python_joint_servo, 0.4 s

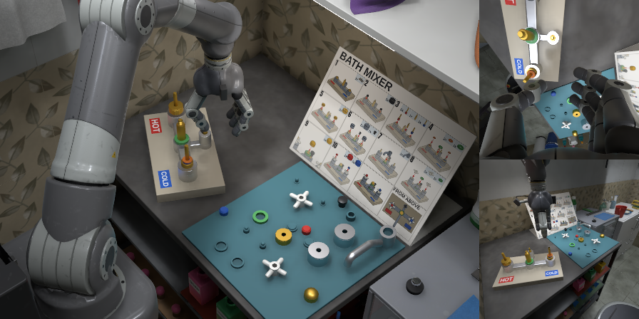R joints -36 41 -12 89 -5 59 33, 599 284 183, 0 1 -100, 88 -47 0, 47, tips 0 -36 176, 30 34 178, 0 34 178, -30 34 178. Torso joints 878. Base. Camera -219 -719 1343, 47 53 -71, 75 -66 0
arm.servo_j([-0.628, 0.717, -0.207, 1.561, -0.091, 1.026, 0.573])
arm.gripper.move(0.047)
arm.move_thumb(0.000, -0.036, 0.176)
arm.move_index(0.030, 0.034, 0.178)
arm.move_middle(0.000, 0.034, 0.178)
arm.move_ring(-0.030, 0.034, 0.178)
torso.move(0.878)
base.move(0.000, 0.000, 0.000)

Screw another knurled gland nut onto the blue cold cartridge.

arm.servo_j([-0.426, 0.647, -0.069, 1.702, -0.176, 0.925, 0.011])
arm.move_thumb(0.000, -0.037, 0.176)
arm.move_index(0.030, 0.034, 0.179)
arm.move_middle(0.000, 0.035, 0.178)
